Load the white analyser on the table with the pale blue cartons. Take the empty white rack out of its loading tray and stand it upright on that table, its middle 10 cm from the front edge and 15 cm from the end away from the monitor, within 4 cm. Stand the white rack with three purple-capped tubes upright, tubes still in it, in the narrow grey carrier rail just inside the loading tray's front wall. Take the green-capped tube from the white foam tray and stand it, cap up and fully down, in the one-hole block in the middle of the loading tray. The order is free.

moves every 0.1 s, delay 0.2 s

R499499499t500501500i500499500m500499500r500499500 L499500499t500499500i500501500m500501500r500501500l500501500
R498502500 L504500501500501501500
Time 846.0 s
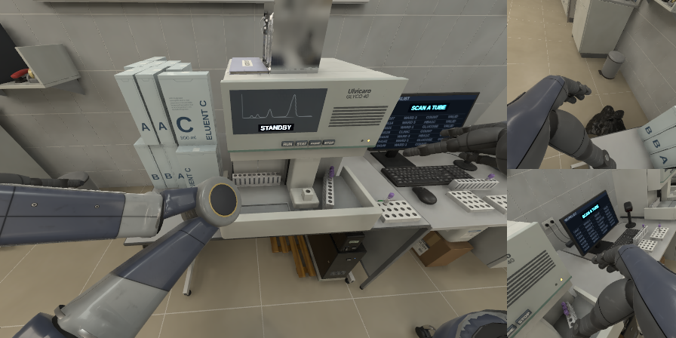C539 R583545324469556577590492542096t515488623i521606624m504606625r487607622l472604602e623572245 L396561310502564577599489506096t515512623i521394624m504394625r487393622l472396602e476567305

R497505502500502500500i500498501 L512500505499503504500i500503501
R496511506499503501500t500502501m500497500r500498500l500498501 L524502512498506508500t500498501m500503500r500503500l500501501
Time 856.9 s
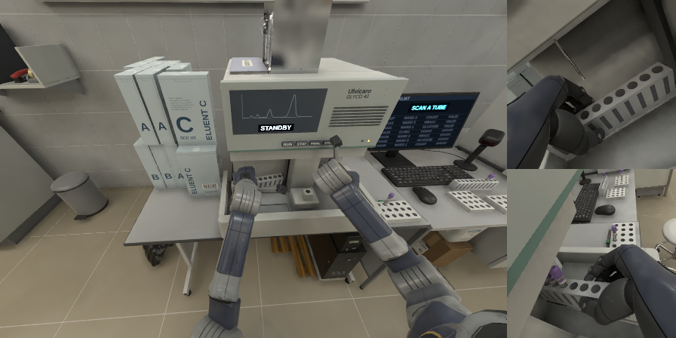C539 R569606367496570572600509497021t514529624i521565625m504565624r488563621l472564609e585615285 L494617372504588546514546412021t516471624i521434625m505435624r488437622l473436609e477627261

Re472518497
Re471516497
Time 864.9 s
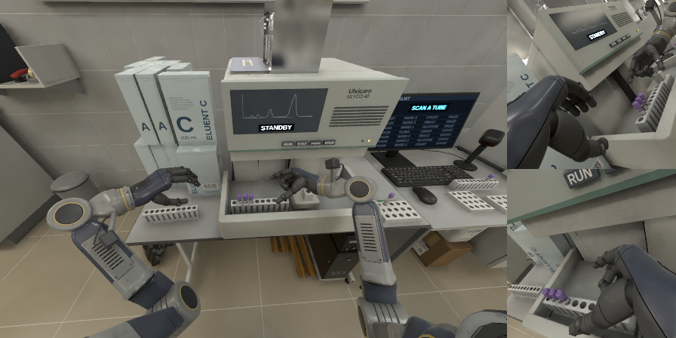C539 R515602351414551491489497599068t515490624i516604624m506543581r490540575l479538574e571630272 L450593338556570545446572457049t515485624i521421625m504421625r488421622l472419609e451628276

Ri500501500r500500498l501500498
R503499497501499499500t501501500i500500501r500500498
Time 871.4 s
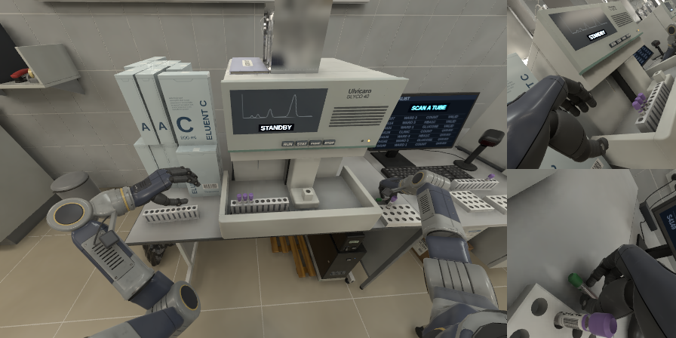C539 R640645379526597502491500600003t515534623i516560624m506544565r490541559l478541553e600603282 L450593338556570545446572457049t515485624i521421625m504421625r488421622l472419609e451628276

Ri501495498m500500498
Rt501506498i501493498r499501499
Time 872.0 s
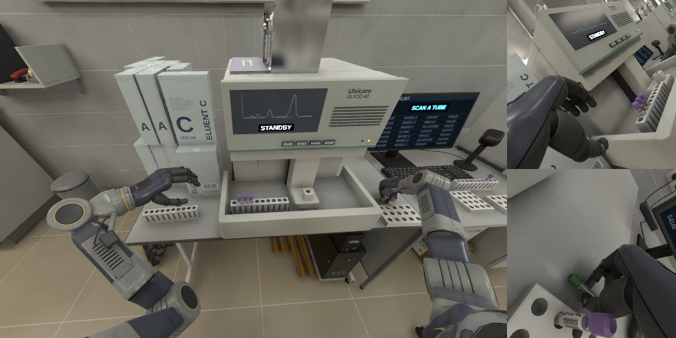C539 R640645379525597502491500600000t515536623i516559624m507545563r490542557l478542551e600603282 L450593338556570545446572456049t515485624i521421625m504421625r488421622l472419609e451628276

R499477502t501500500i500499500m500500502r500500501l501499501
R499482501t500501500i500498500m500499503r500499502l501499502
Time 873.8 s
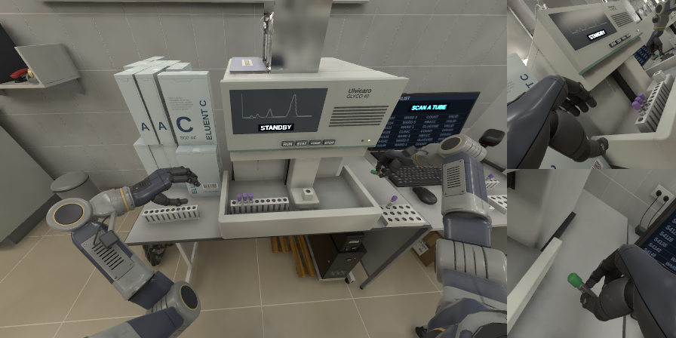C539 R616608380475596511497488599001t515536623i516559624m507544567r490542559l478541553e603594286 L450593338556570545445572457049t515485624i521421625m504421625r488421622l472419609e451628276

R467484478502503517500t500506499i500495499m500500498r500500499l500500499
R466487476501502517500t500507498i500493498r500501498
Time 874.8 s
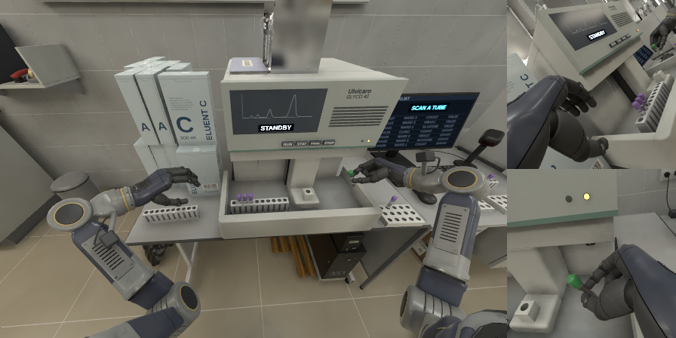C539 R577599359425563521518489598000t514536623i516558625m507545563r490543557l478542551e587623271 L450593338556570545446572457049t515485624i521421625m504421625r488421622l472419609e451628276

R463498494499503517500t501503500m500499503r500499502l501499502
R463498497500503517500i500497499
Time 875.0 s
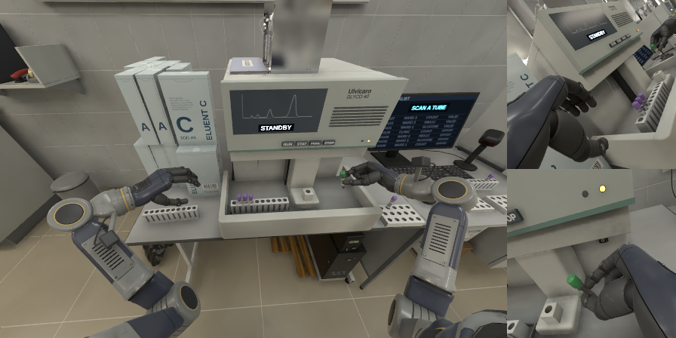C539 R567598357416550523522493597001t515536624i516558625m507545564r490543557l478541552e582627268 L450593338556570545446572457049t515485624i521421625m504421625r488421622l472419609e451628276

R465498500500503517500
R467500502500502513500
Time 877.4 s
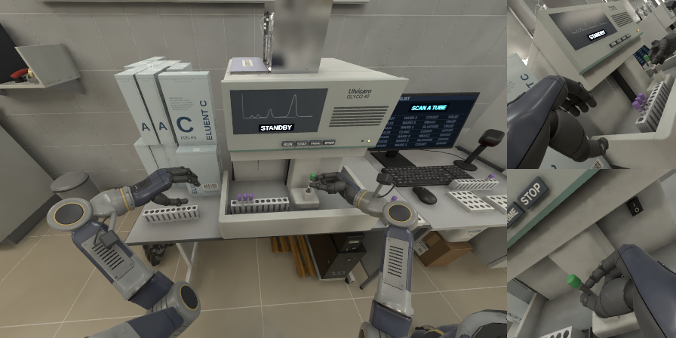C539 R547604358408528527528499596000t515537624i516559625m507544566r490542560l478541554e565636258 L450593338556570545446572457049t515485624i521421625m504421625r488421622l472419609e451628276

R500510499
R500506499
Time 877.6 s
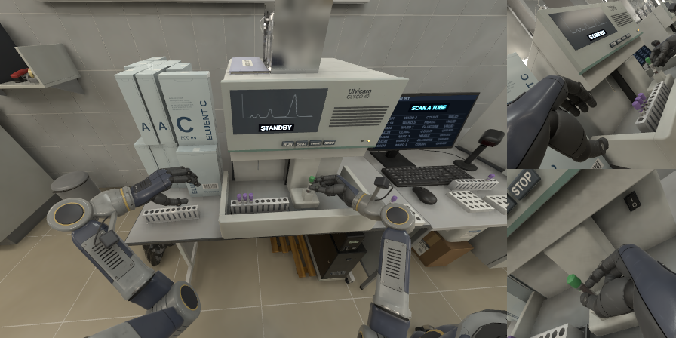C539 R547607358408528527528499596000t515537624i516559625m507544566r490542560l478541554e564637257 L450593338556570545446572457049t515485624i521421625m504421625r488421622l472419609e451628276

hold
hold
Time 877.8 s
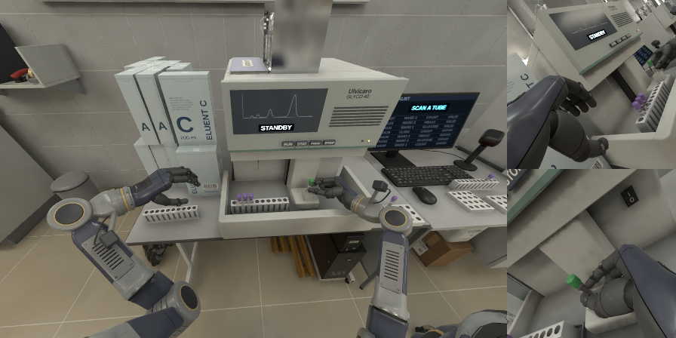C539 R547610358408528527528499596000t515537624i516559625m507544566r490542560l478541554e563637257 L450593338556570545446572457049t515485624i521421625m504421625r488421622l472419609e451628276

hold
Rt500502499i500497499
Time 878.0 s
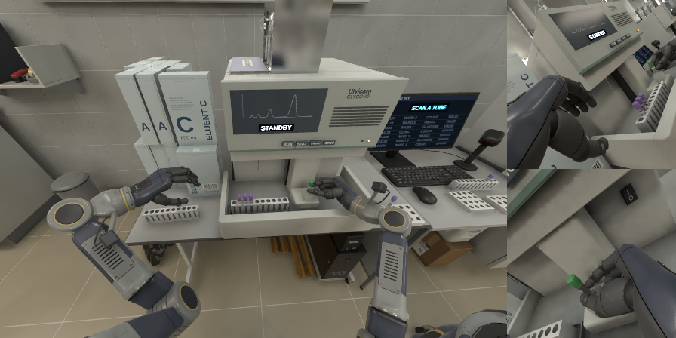C539 R547610358408528527528499596000t515537624i516559625m507544566r490542560l478541554e563637257 L450593338556570545446572457049t515485624i521421625m504421625r488421622l472419609e451628276

Rt501500500i500499500
Rt500498500i500502500
Rt500497500i500503500
Rt500496500i500504500
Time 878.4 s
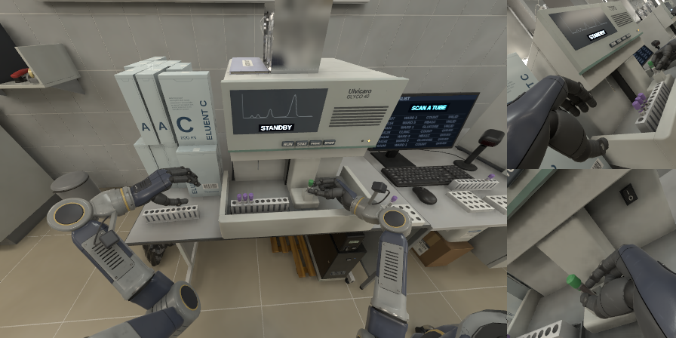C539 R547610358408528527528499596001t515535625i516559625m507544566r490542560l478541554e563637257 L450593338556570545446572457049t515485624i521421625m504421625r488421622l472419609e451628276

Rt500491500i499508500m500500502r500499502l500500501
Rt500490500i499508500m500500505r500498503l500500502
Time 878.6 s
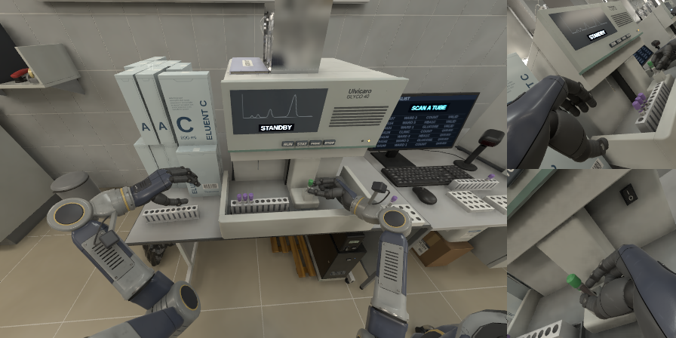C539 R547610358408528527528499596003t515534624i516561625m507544566r490542560l478541554e563637257 L450593338556570545446572457049t515485624i521421625m504421625r488421622l472419609e451628276

Rr500499505l500500503
Rm499500505l500500502
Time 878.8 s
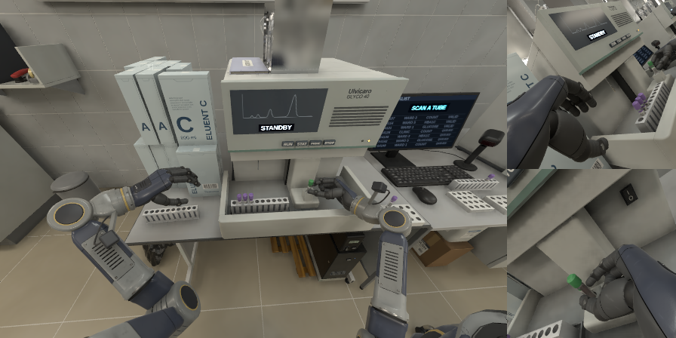C539 R547610358408528527528499596010t515529625i516565625m507544567r490541561l478541554e563637257 L450593338556570545446572457049t515485624i521421625m504421625r488421622l472419609e451628276

Rm499500502r500500502l500500502
Ri499501500m500500502r500500502
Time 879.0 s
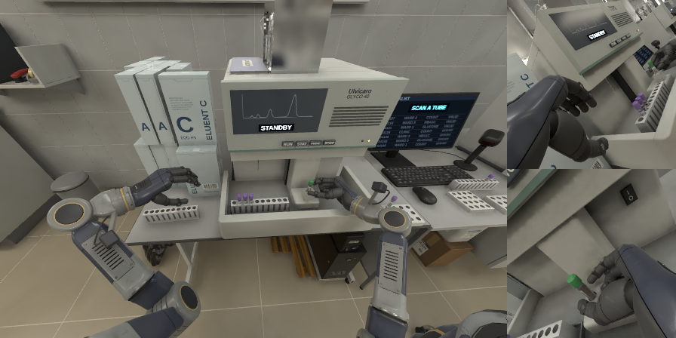C539 R547610358408528527528499596017t515524625i515569625m507544571r490540563l478541556e563637257 L450593338556570545446572457049t515485624i521421625m504421625r488421622l472419609e451628276

Rm500500502
R502499498i500501500l500499501
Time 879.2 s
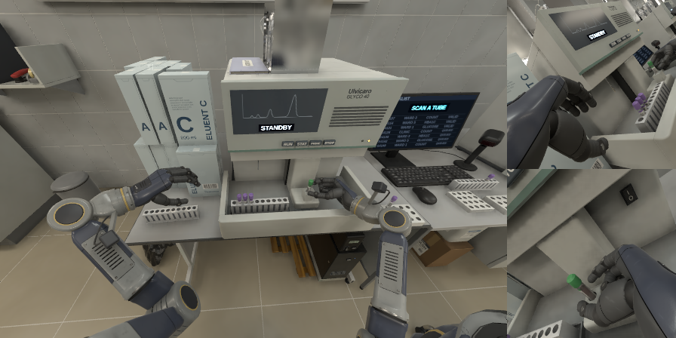C539 R547610358408528527528499596018t515524624i515570625m506544573r490540565l478541557e563637257 L450593338556570545446572457049t515485624i521421625m504421625r488421622l472419609e451628276

R506497497l501498502
R514492493t500499500
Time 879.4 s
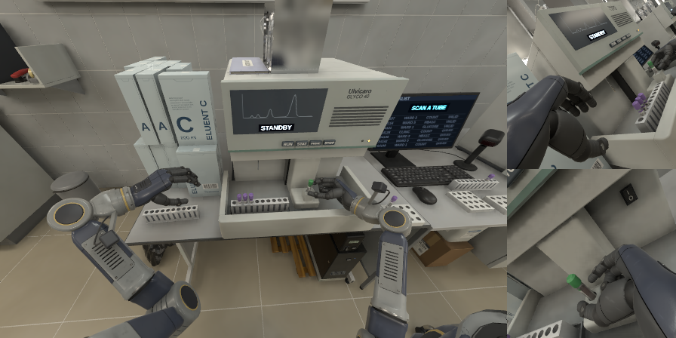C539 R547610358408528527528499596019t515524624i515570625m506544574r490540566l478541558e563637257 L450593338556570545446572457049t515485624i521421625m504421625r488421622l472419609e451628276

R524487488
R529482482t501497500i500502500
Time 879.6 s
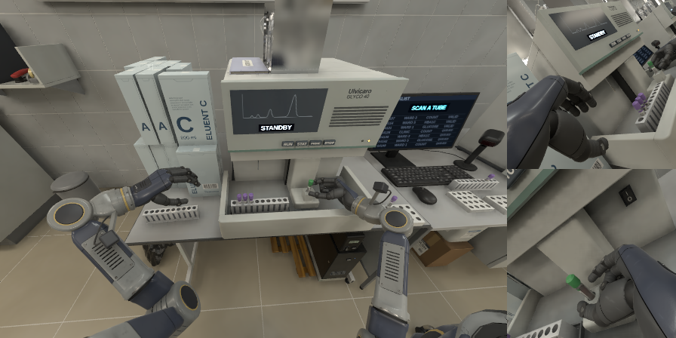C539 R549609357408528527527499596019t515523624i515571625m506544574r490540566l478539559e564637257 L450593338556570545446572457049t515485624i521421625m504421625r488421622l472419609e451628276

R530480476
R526481476t500497500i499503500
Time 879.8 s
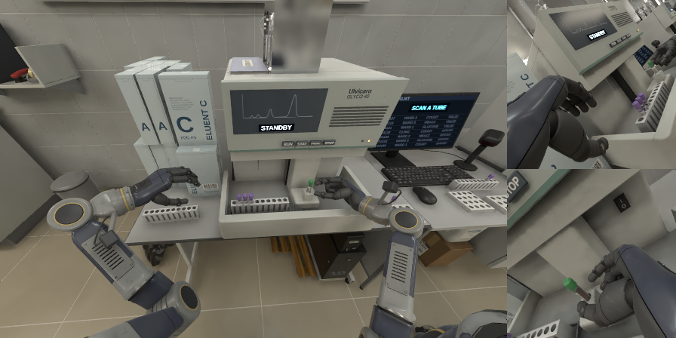C539 R555606355408528527528499596020t515523624i515571625m506544574r490540566l479539560e566636258 L450593338556570545446572457049t515485624i521421625m504421625r488421622l472419609e451628276

R519486482i500502500
R510492489
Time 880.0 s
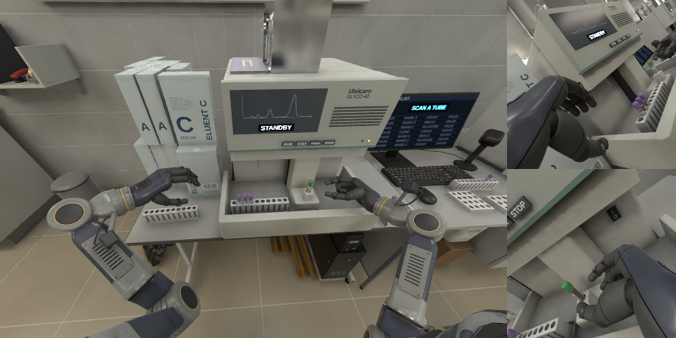C539 R562601349408528527528499596022t515521624i515573625m506544574r490540566l479539560e569635258 L450593338556570545446572457049t515485624i521421625m504421625r488421622l472419609e451628276

R503497495
hold
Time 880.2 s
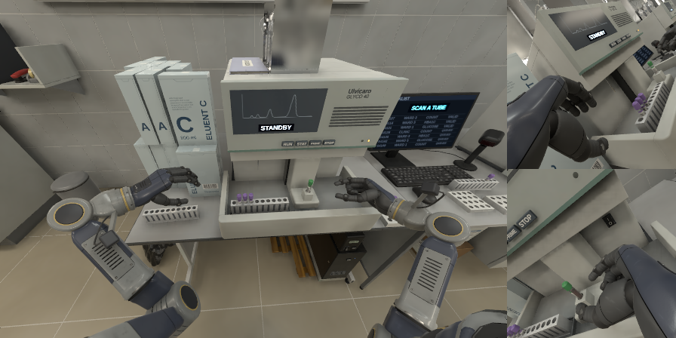C539 R566599346408528527528499596024t515520624i515574625m506544574r490540566l479539560e570635258 L450593338556570545446572457049t515485624i521421625m504421625r488421622l472419609e451628276

hold
hold
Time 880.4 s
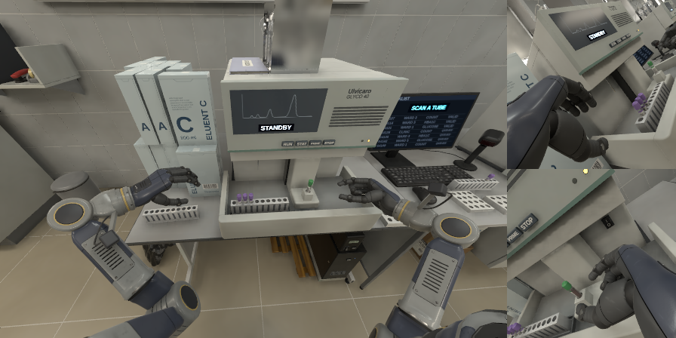C539 R566598346408528527528499596024t515520624i515574625m506544574r490540566l479539560e570635258 L450593338556570545446572457049t515485624i521421625m504421625r488421622l472419609e451628276

hold
hold
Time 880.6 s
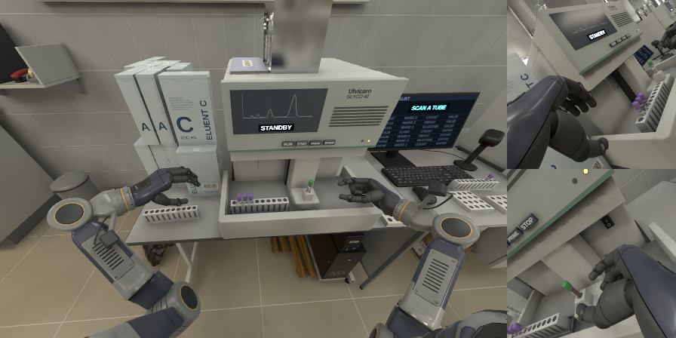C539 R566599346408528527528499596024t515520624i515574625m506544574r490540566l479539560e570635258 L450593338556570545446572457049t515485624i521421625m504421625r488421622l472419609e451628276

hold
hold
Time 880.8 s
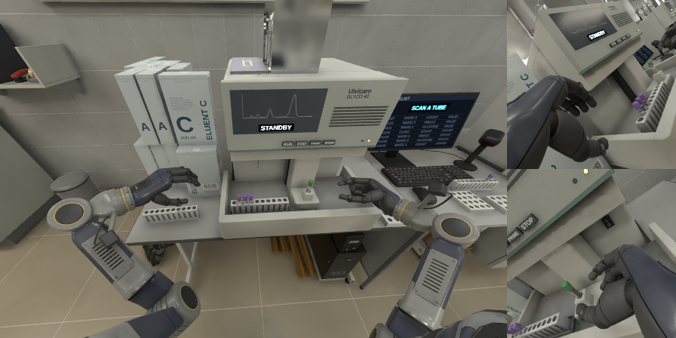C539 R566599346408528527528499596024t515520624i515574625m506544574r490540566l479539560e570635258 L450593338556570545446572457049t515485624i521421625m504421625r488421622l472419609e451628276

hold
hold
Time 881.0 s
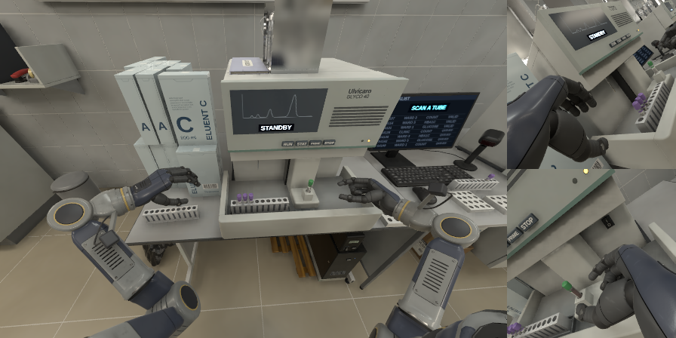C539 R566599346408528527528499596024t515520624i515574625m506544574r490540566l479539560e570635258 L450593338556570545446572457049t515485624i521421625m504421625r488421622l472419609e451628276

hold
hold
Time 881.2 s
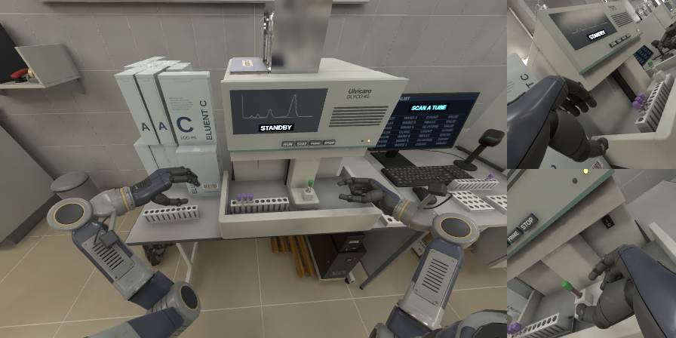C539 R566599346408528527528499596024t515520624i515574625m506544574r490540566l479539560e570635258 L450593338556570545446572457049t515485624i521421625m504421625r488421622l472419609e451628276

done
